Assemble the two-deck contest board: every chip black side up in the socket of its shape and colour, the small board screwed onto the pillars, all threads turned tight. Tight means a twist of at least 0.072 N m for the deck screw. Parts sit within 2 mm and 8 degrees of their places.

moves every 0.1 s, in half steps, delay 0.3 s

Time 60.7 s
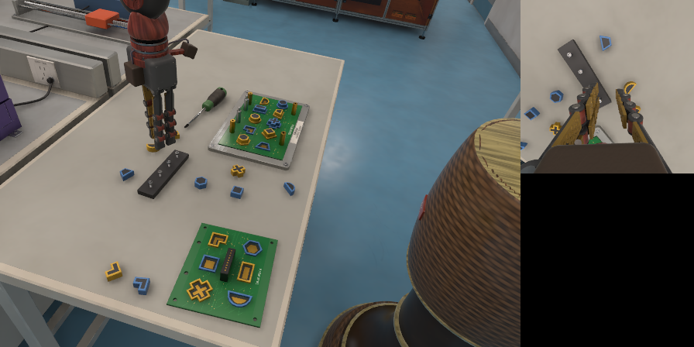C541 R454622399502600500426501567029e541499381

R492516491
R500502500
hold
R504498500498500501500
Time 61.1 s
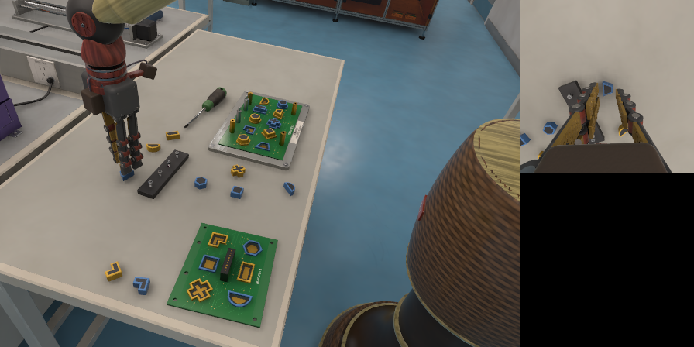C541 R443629389502600500420501561029e536509377

hold
hold
hold
hold
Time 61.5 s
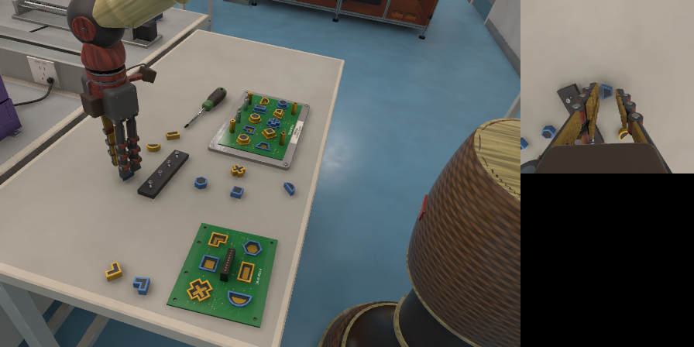C541 R443629389501600500420501561029e536509377

R504494502
R505494504
R505494504
hold
hold
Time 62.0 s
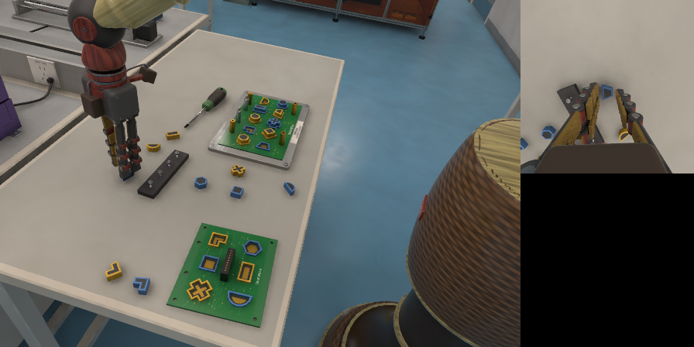C541 R443629389501600500421501561029e536509377

R503508501
R504518500
R506520501
R503510501501500502480
R503502501
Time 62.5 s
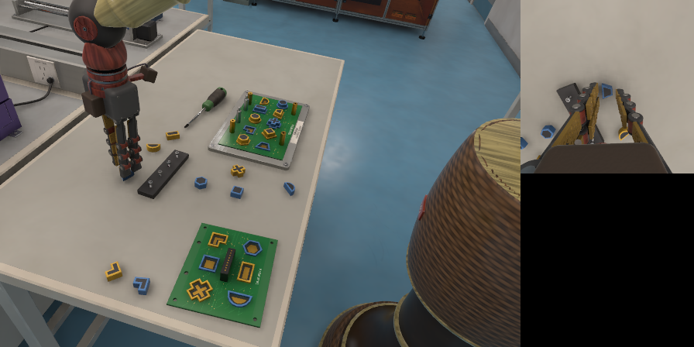C541 R444630389501600500421501561029e535511378

hold
hold
hold
hold
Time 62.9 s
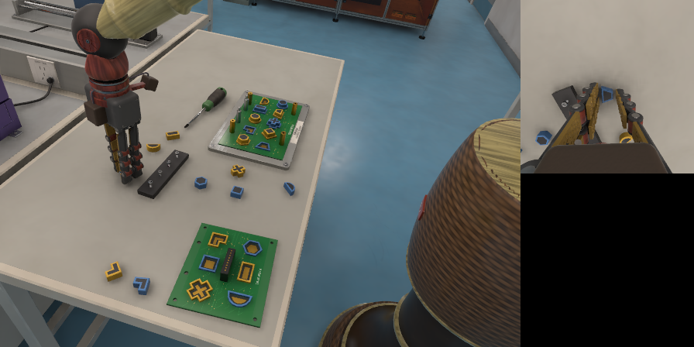C541 R444633389501600500421500561027e535511377

hold
hold
R506492501
R510476505500502500500
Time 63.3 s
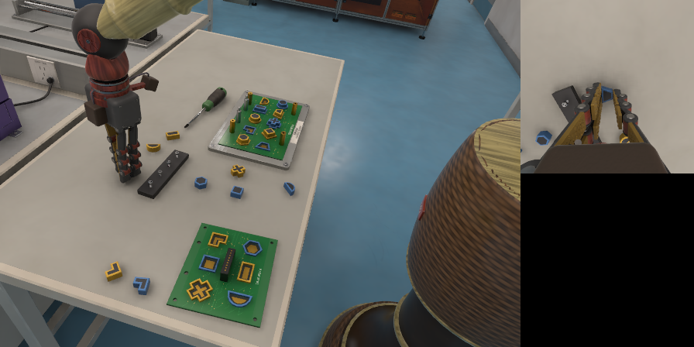C541 R444633389501600500421500561018e535511377

R522458510500506500500
R552444522500520500500
R582442536500536500500
R604448548499550498500
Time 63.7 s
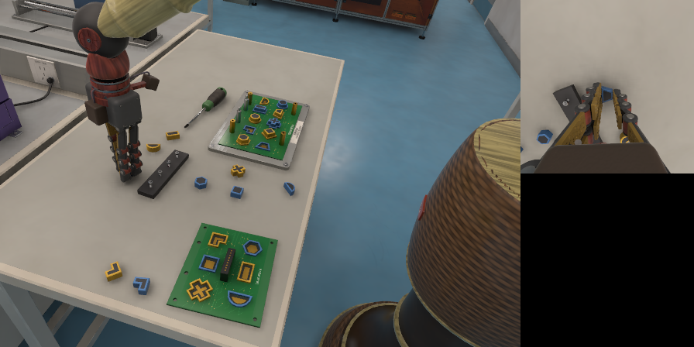C541 R445630390500600500421500562018e537507378

R615460551499556498500
R618474553499558498500
R618482553499560498500
R619488555498560497500
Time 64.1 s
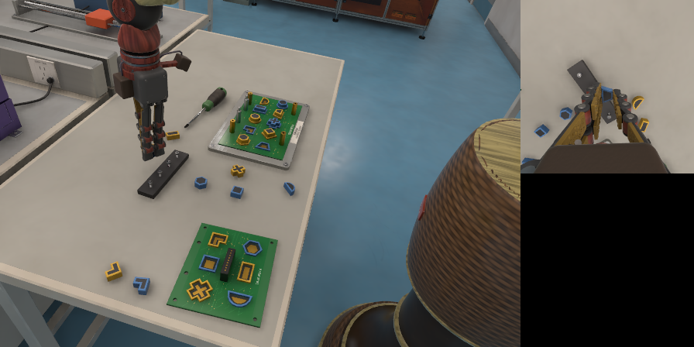C541 R462620398499600500442500581018e549486382

R621494554500560496500
R621500554501558497500
R619508555501558497500
R613518552499550498500
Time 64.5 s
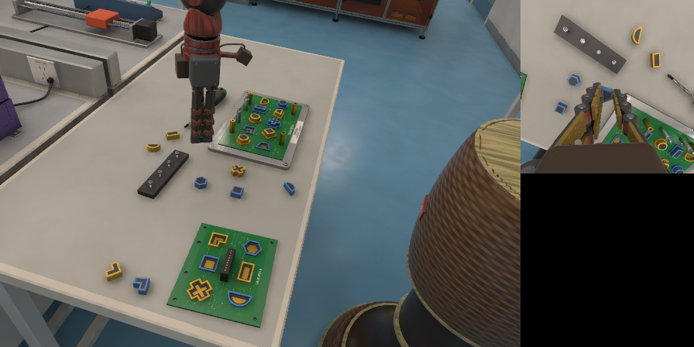C541 R486617409499600499481501598018e562473388

R601530545499538498500
R566538530501522497500
R530536514
R508524502
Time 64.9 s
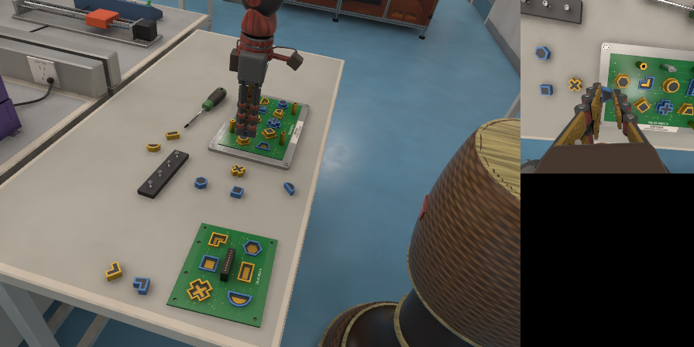C541 R510620419500600499520501598018e572469395

hold
hold
hold
R503502501
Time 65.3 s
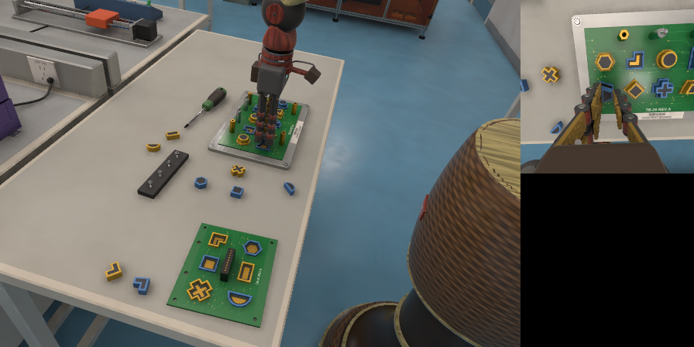C541 R516627422501600499526500597018e571471396

R503510501
R503516501
R503514501
R503508501
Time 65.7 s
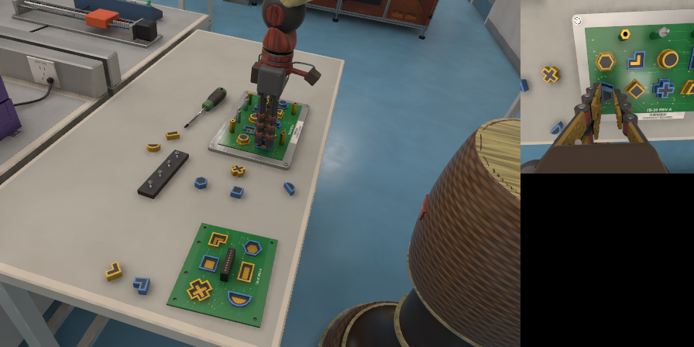C541 R517627422501600500526500597018e571471396

hold
hold
R503502501500500500510
R503502501500500500508
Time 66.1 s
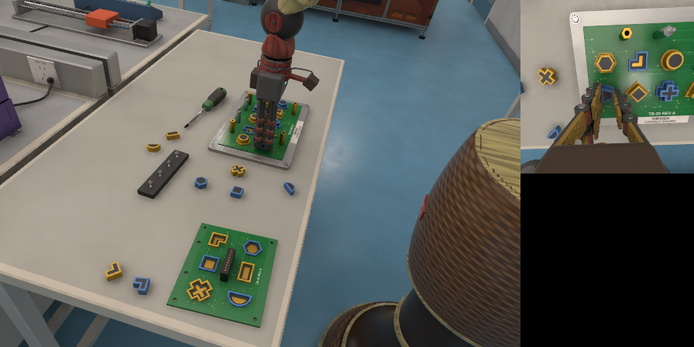C541 R517630422501600500526500597018e570473397

hold
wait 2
R503498501
hold
hold
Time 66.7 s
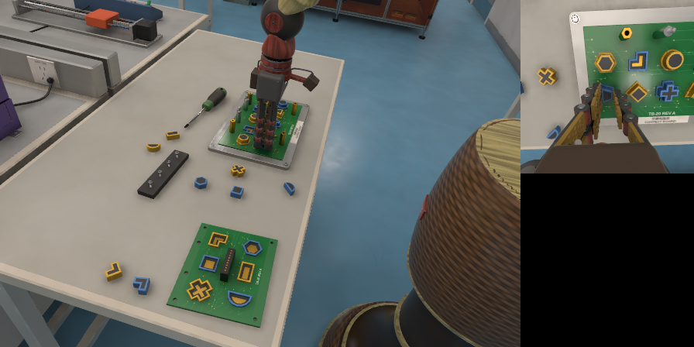C541 R517630422501600500526500597023e570473397

hold
hold
R503484501
R497468499
R469458496500496500500
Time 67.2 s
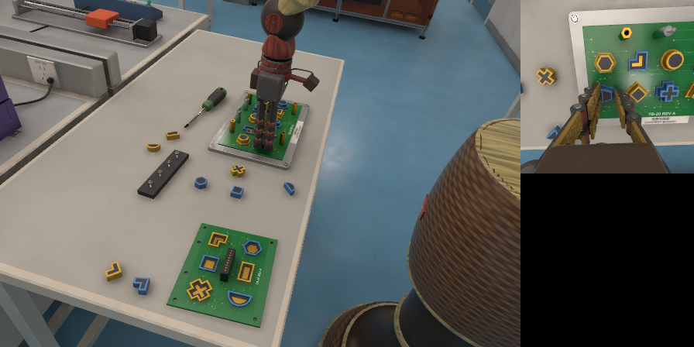C541 R517630422501600500526500597026e570473397

R437460490500492500500
R404470487500484500500
R383482483500478500500
R375492481498476501500
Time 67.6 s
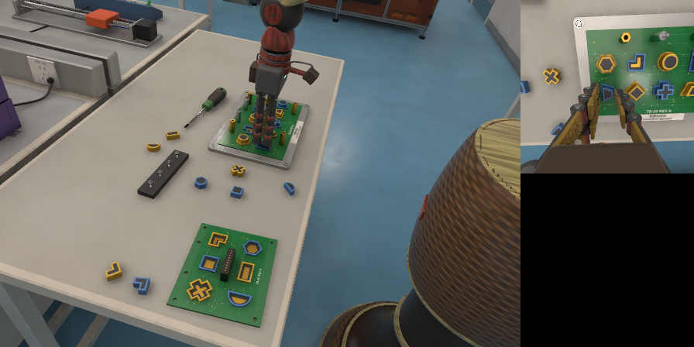C541 R514625422501600500525500597026e571471396

R373496483498476501500
R376500483499474503500
R378504482499474503500
R383512483499478503500
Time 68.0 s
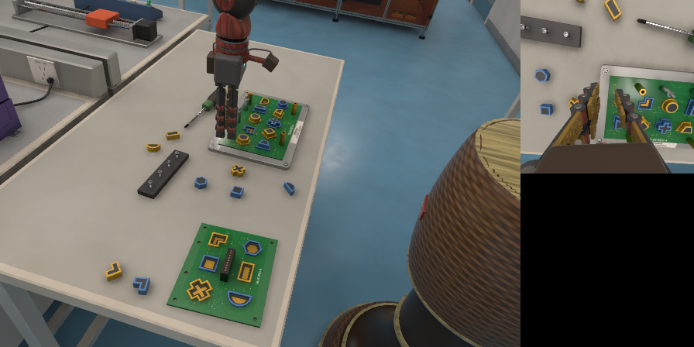C541 R487621418502600499509500600026e557481393

R393520487502480503500
R424526491502488503500
R456524494499494503500
R485512498
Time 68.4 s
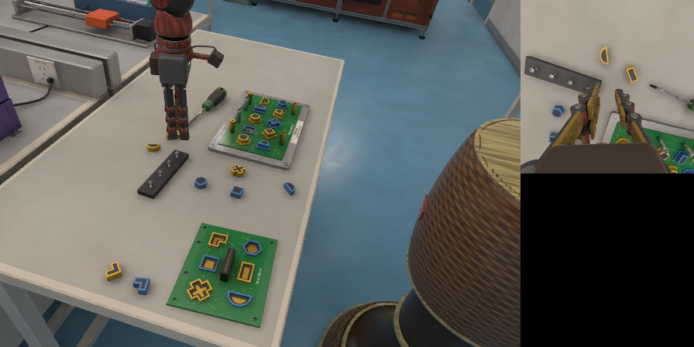C541 R461624414502600499491501600026e544498390

hold
hold
hold
hold
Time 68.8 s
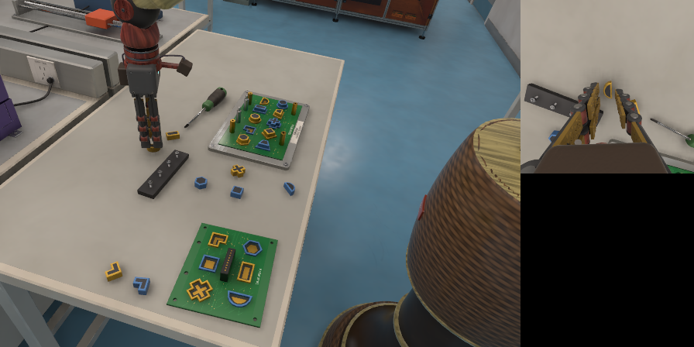C541 R452629413502600499487501599026e540505390

hold
R501498502
R501498502
R503498501
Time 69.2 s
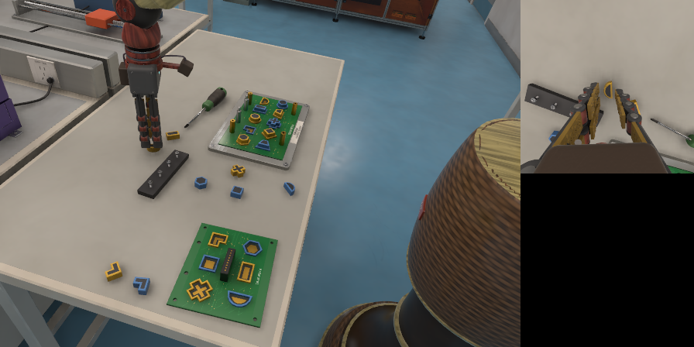C541 R452628413501600499487501599026e540505390

hold
hold
R503508501501500502500
R504518502
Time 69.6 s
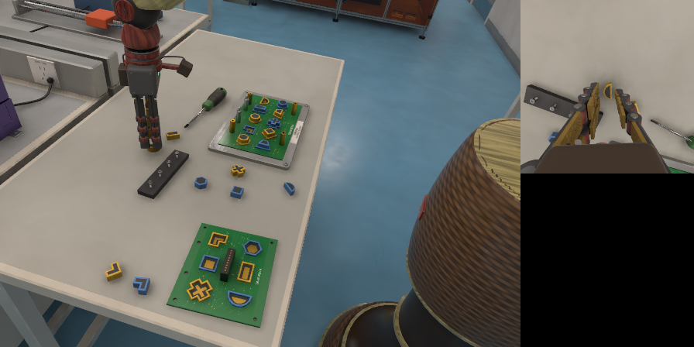C541 R452629413501600499487501599026e540506390

R506520501
R503510501501502502481
R503502501
hold
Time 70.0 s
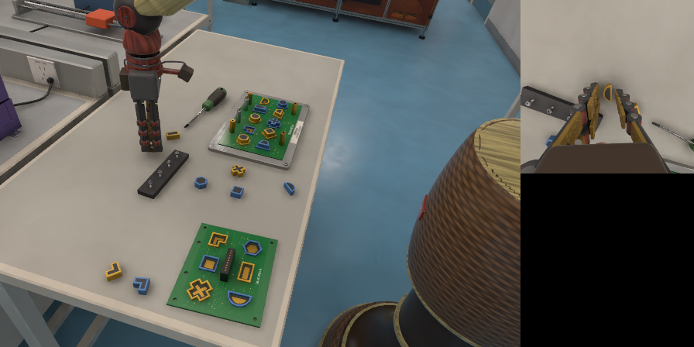C541 R452632413501600500487500599026e540508390

Re486514504
hold
hold
hold
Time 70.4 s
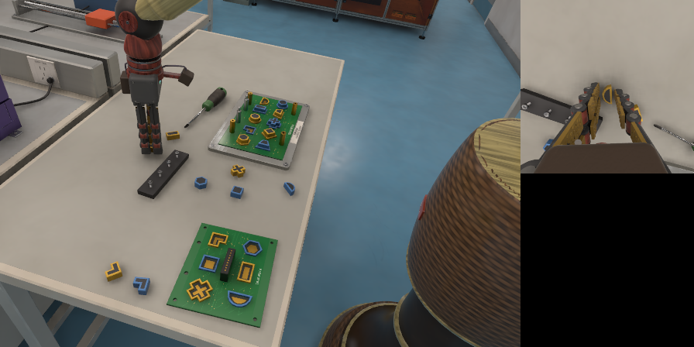C541 R452633413500600500488500599019e540507390

hold
R504494500
R510478505500498500500
R518460514500494500500
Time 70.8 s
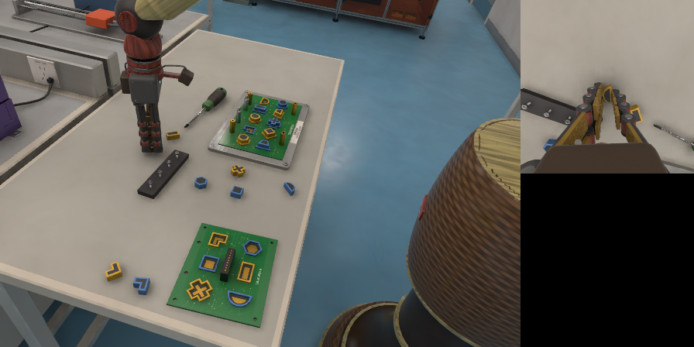C541 R452633413500600500488500599014e539507390

R542444540498482501500
R568440564499466498500
R584444582499454498500
R591456585499450498500
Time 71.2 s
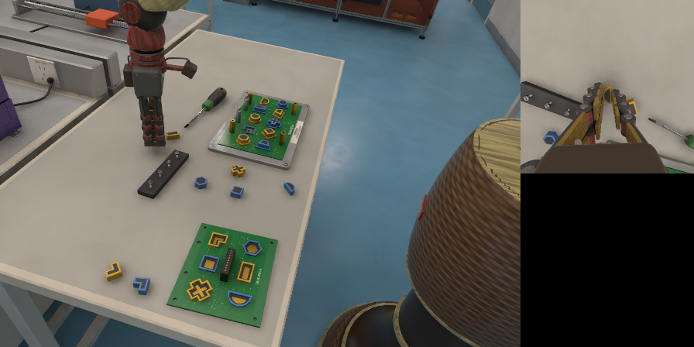C541 R454628415500600501484499599014e541504391

R593468588501448497500
R594476590501446497500
R595478592501444497500
R598482592502444499500
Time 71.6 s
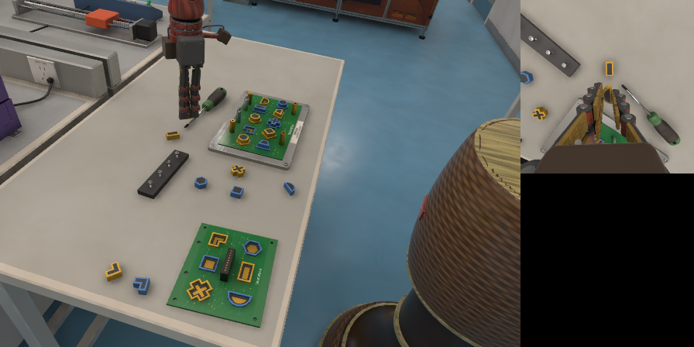C541 R474618434500600499449500586014e554487401

R598486592502446499500
R598490592502446499500
R597496590502448499500
R593504588501452497500
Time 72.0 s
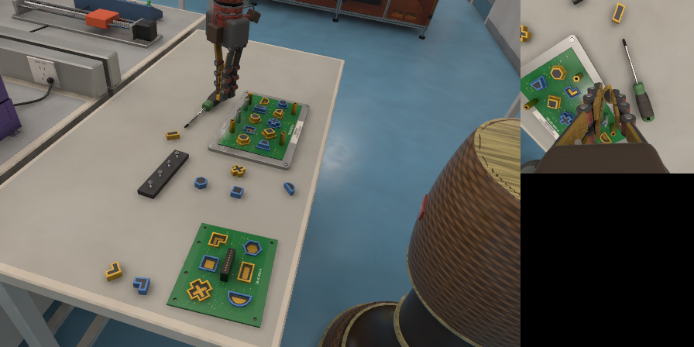C541 R494614453500600499419500559014e565479410

R580526575501466497500
R562548558502480499500
R536558532502492499500
R513550509
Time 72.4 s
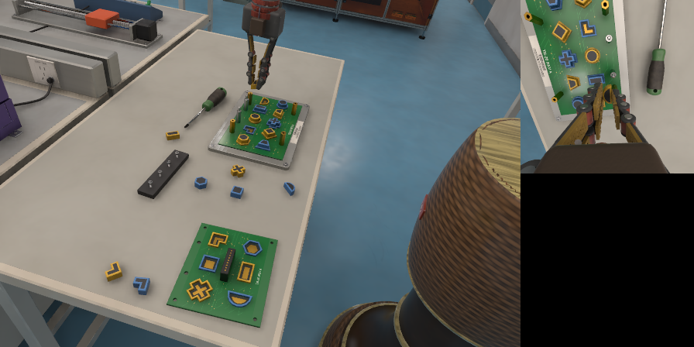C541 R513616471500600499404500529014e574478420

R501530497
hold
hold
hold
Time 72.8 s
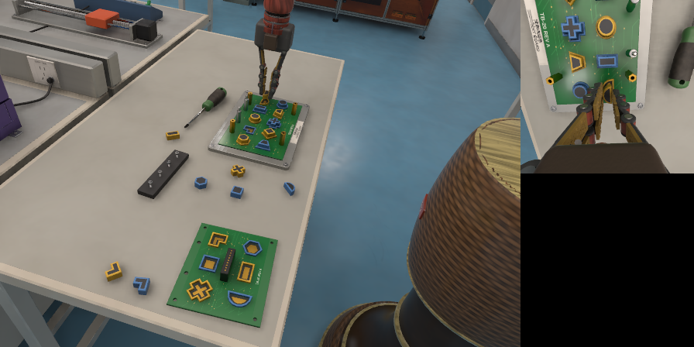C541 R517627476501600499403501526014e573484425

hold
hold
hold
R500496496
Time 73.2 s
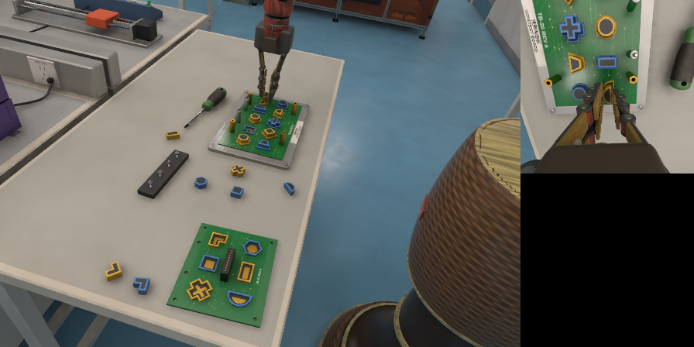C541 R517627476501600500403501526014e574484425

hold
hold
hold
R501502497
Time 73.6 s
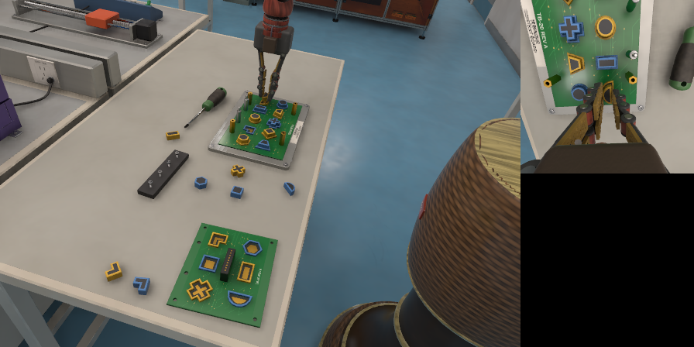C541 R517627475501600500403501526014e573484424

R499508498
R500514500
R502514499
R503510498
hold
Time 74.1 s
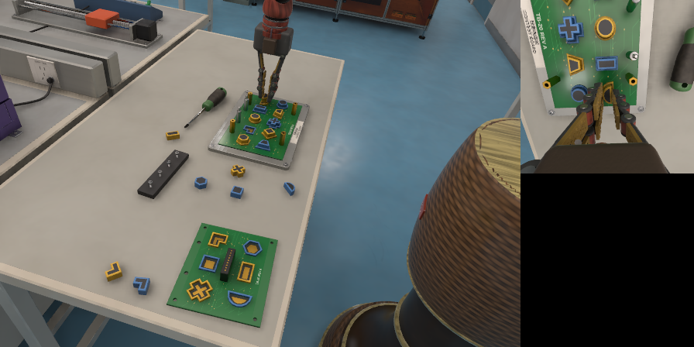C541 R517629475501600499403501526014e573486425

hold
R502504496500500500510
R502504496500500500508
hold
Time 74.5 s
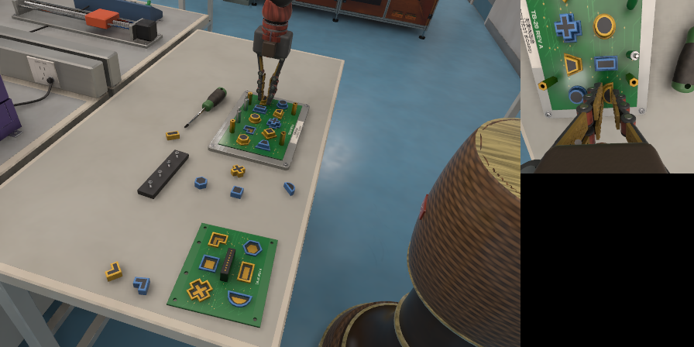C541 R517630475500600500403501526014e572487425

hold
hold
R505500497
hold
hold
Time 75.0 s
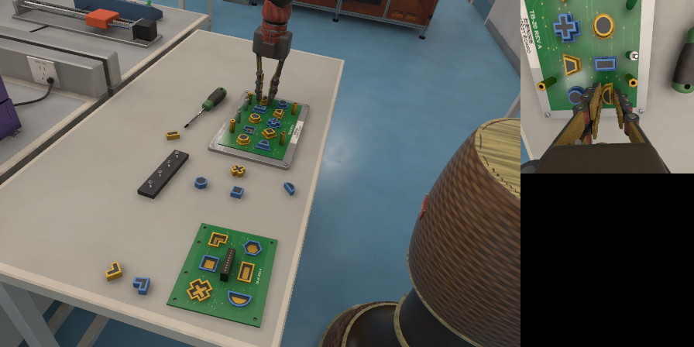C541 R516630475500600500403501526022e572487425

hold
hold
R503486498
R502468496500500500511
R499442487
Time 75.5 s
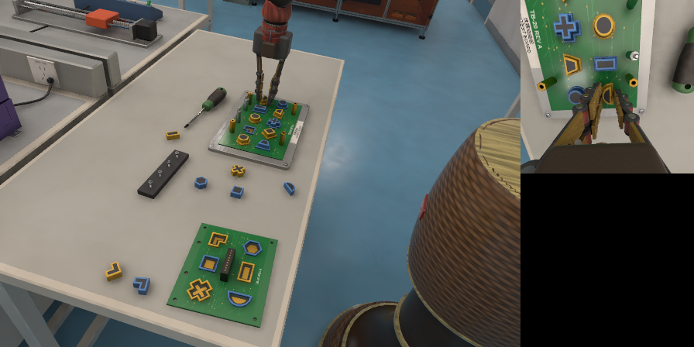C541 R517630475500600500403501526022e572487425

R493428469
R478442431500498500500
R466468394
R459486375499496498500
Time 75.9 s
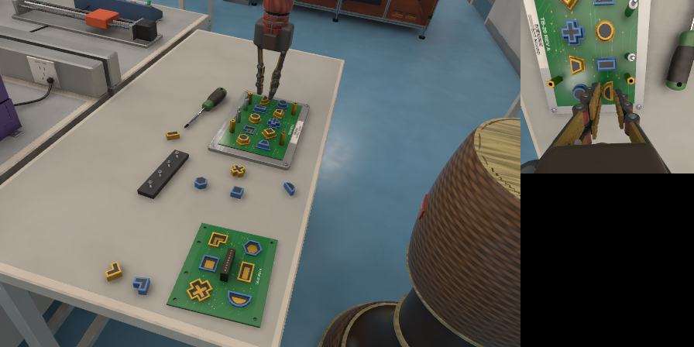C541 R516621473500600500403500526024e575480421

R458490373500494500500
R459494375498494501500
R461494373498494501500
R461496373497494499500
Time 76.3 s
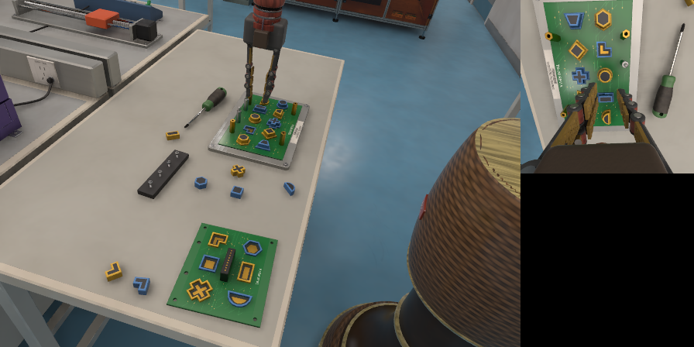C541 R508616449500600500403500523033e572473408

R461498373498492501500
R460498376498492501500
R462498375498494501500
R460500376498494501500
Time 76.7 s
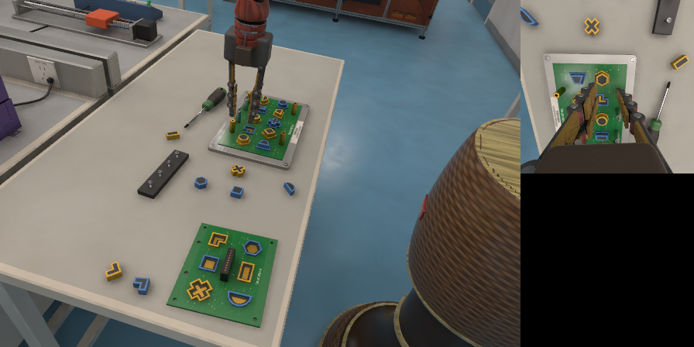C541 R499616422501600500402501519033e567471394

R460502376498494501500
R460504376497494499500
R460504376497492499500
R460504376498492501500
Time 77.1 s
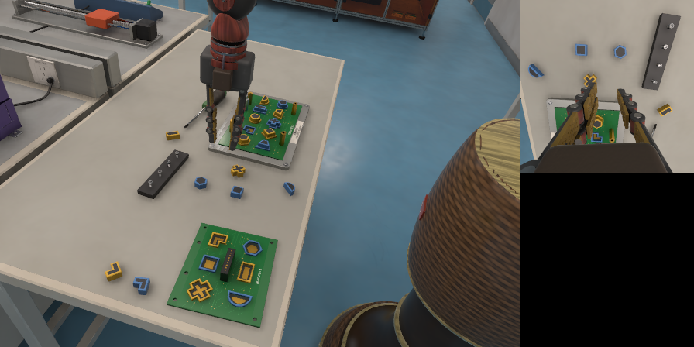C541 R491617396500600501401500514033e562471380

R460506376498494501500
R462508375498494501500
R460510376497494502500
R461512378497494502500
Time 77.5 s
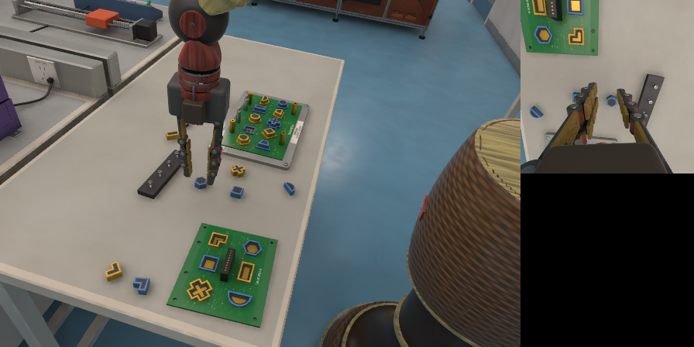C541 R482618370501600501400501509033e557475367

R462514380498494501500
R462520382498494501500
R465526392
R474528422
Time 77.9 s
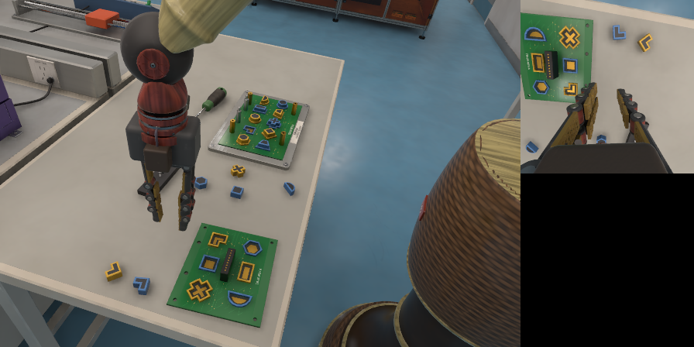C541 R474622344501600501400501505033e552482353

R486526455
R495514484
R501502497
hold
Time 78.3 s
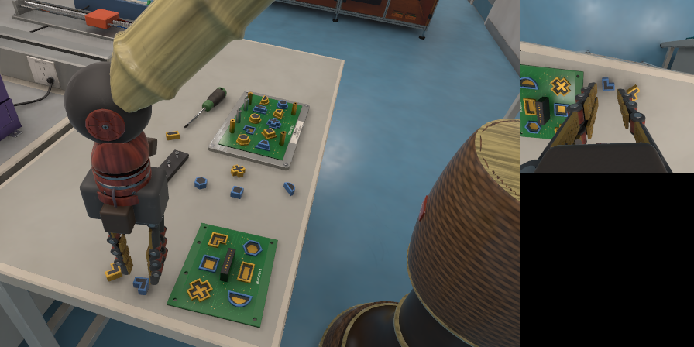C541 R468628326501600501400501503033e547491343

hold
hold
hold
hold
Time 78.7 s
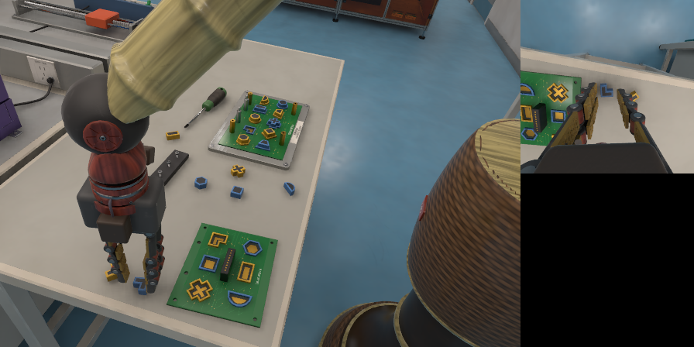C541 R468629326501600500400501503033e547491343

R504494502
hold
R504496502
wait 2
R503508501500498500500
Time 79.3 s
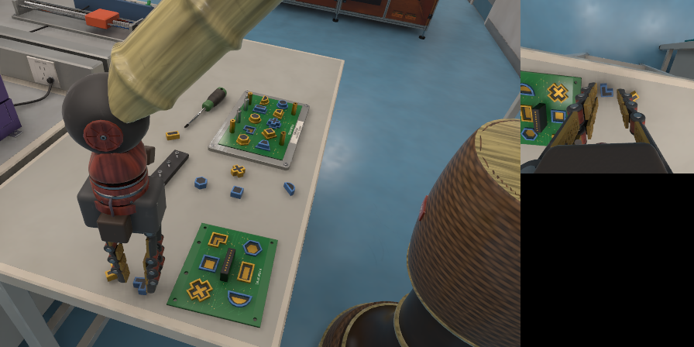C541 R468629326501600500400501503033e547491343

R504518502
R504520502
R503512501501500502479
hold
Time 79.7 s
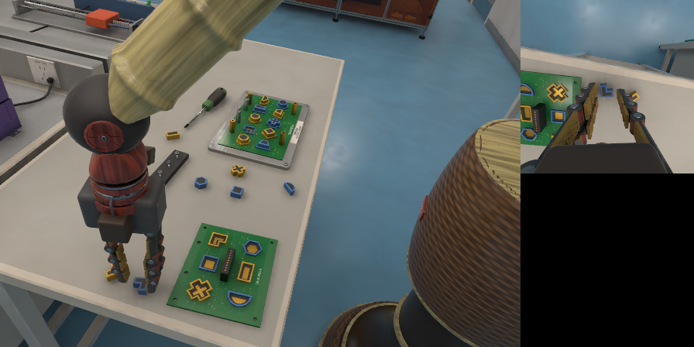C541 R468630326501600500400501503033e546493343

hold
Re485508498
hold
hold
